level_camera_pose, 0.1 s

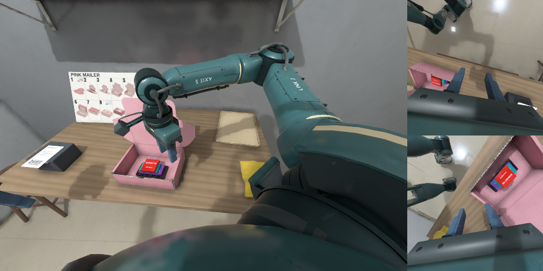R -110 318 279, -1 100 0, -71 -1 71, 45. L -458 345 144, 21 97 15, -97 19 14, 46. Base. Head -40 41. Camera 516, 0 66 75, 100 0 0
R472580320499600500429499571045 L386586286521597515403519514046 B500500500 E500500

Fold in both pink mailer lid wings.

B505531454
